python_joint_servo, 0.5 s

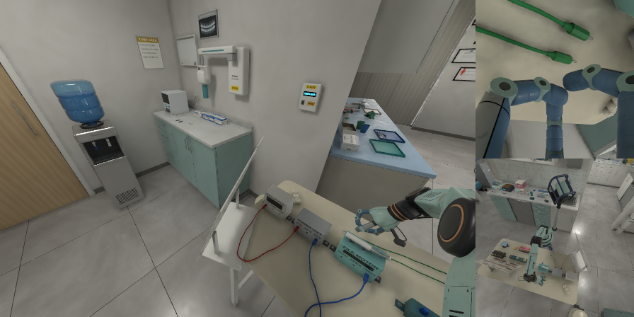R joints 37 46 70 34 66 -115, 530 -273 903, 20 39 -90, 43 79 44, 12, tips 0 5 125, 16 9 133, -16 9 133. Torso joints 250. Base. Camera 64 217 1521, 85 7 -52, 8 -100 0
arm.servo_j([0.639, 0.802, 1.224, 0.602, 1.149, -2.012])
arm.gripper.move(0.012)
arm.move_thumb(0.000, 0.005, 0.125)
arm.move_index(0.016, 0.009, 0.133)
arm.move_middle(-0.016, 0.009, 0.133)
torso.move(0.250)
base.move(0.000, 0.000, 0.000)

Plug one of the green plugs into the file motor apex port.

arm.gripper.move(0.026)
arm.move_thumb(0.000, 0.027, 0.101)
arm.move_index(0.016, 0.009, 0.132)
arm.move_middle(-0.015, 0.009, 0.133)
